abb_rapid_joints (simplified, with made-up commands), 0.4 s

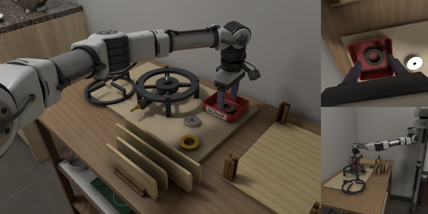R joints -30 79 87 58 -79 -86 -120, 897 11 819, 0 1 -100, -100 -4 0, 72. Torso joints 663. Base. Camera 242 -353 1329, 56 59 -59, 70 -71 -5
MoveAbsJ [-30.0,78.6,87.5,57.6,-78.6,-86.4,-120.2], v10, fine, tool0;
g_MoveTo 72.3;
Set_torso [663.1];
Set_base [0.0,0.0,0.0];

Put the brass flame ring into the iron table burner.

MoveAbsJ [-41.7,79.5,88.5,81.2,-79.3,-90.3,-131.8], v300, fine, tool0;
g_MoveTo 72.4;
Set_base [0.1,0.0,0.0];
